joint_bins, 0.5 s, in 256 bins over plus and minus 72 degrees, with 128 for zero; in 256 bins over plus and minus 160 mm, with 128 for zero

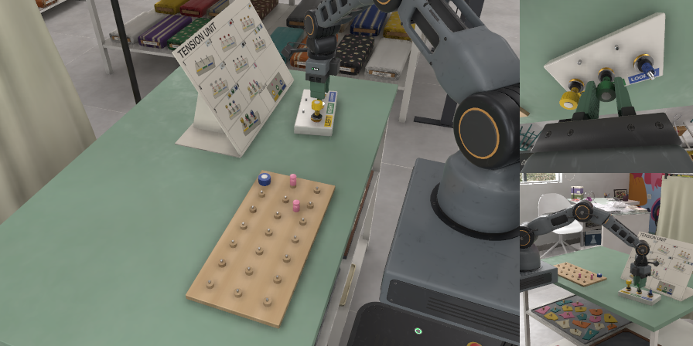R joints 44 59 68 0 53 -46, 469 -404 80, -1 0 -100, 2 -100 0, 27. Torso joints 496. Base. Camera 153 664 701, 33 -70 -63, -92 -40 -4

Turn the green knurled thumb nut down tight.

128 128 128 128 128 234 61 128 128 128 128
